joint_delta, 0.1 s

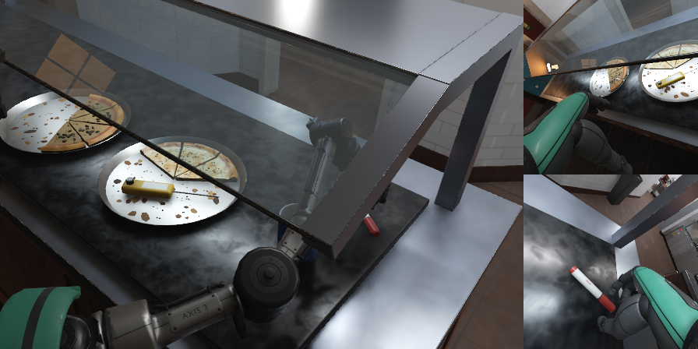R joints 108 75 -70 54 47 -89 44, 484 -744 57, -14 0 -99, 27 -96 -4, 24, tips 15 20 124, 15 74 126, 6 44 74, -10 40 66, -21 39 60. L joints 141 9 -64 87 85 -115 76, 427 -58 301, 0 -1 -100, -100 0 0, 96, tips 15 12 123, 21 -106 124, 4 -106 125, -13 -107 122, -28 -104 102. Torso joints 130. Camera -290 -425 739, 79 -10 -60, -10 -99 4

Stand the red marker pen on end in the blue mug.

R504488501450465515497500t500500500m500500500r500501499l500500500
